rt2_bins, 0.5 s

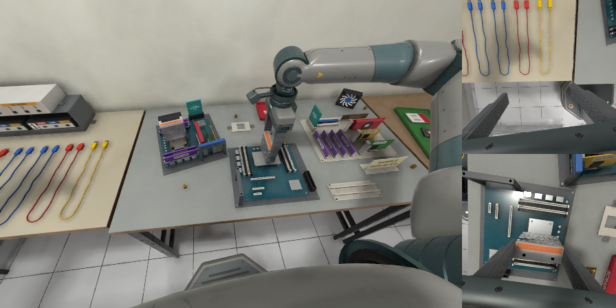R 497 -229 113, 0 0 -100, 99 -10 0, 87. L 426 492 306, 0 0 -100, 3 -100 0, 128. Base. Head -12 52. Camera 128 -14 564, 60 -12 -79, -20 -98 0

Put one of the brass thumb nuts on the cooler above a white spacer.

0 128 129 129 128 128 128 53 128 128 128 128 128 128 0 128 128 128 128 128
